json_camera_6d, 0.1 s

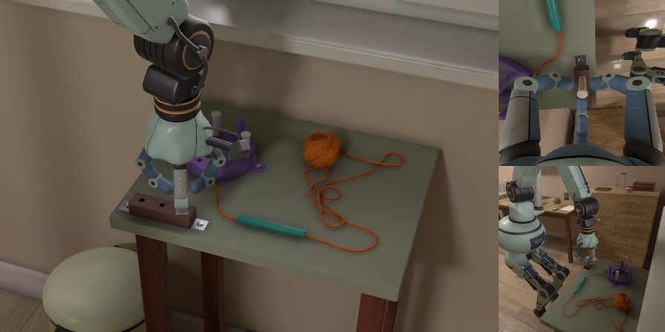R -94 44 1124, -1 78 62, -83 34 -45, 26, tips 0 -21 132, 18 10 132, -19 10 132. Base. Camera 777, 1 -79 -62
{"arm": {"position": [-0.094, 0.044, 1.124], "rotation": [0.560, 0.521, -0.644, -0.828, 0.340, -0.445], "gripper": 0.026, "thumb": [0.000, -0.021, 0.132], "index": [0.018, 0.010, 0.132], "middle": [-0.019, 0.010, 0.132]}, "base": [0.000, 0.000, 0.000]}

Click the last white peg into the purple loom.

{"arm": {"position": [-0.094, 0.046, 1.126], "rotation": [0.561, 0.521, -0.643, -0.827, 0.342, -0.445], "gripper": 0.026, "thumb": [0.000, -0.021, 0.132], "index": [0.018, 0.010, 0.133], "middle": [-0.019, 0.010, 0.132]}, "base": [0.000, 0.000, 0.000]}
